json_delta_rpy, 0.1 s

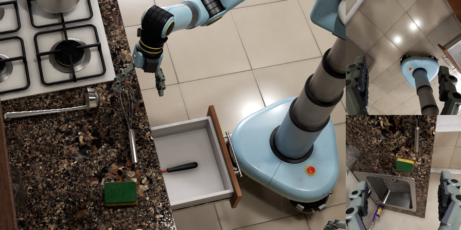R 594 -449 719, 41 0 -91, -61 74 -28, 104. L 614 241 586, 0 0 -100, 0 -100 0, 104. Camera 1255 -41 2103, -42 -18 -89, -51 86 6

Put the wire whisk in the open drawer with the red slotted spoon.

{"right": {"position": {"x": -0.3, "y": 0.4, "z": -9.9}}, "left": {"position": {"x": 0.4, "y": 0.3, "z": -9.7}}}
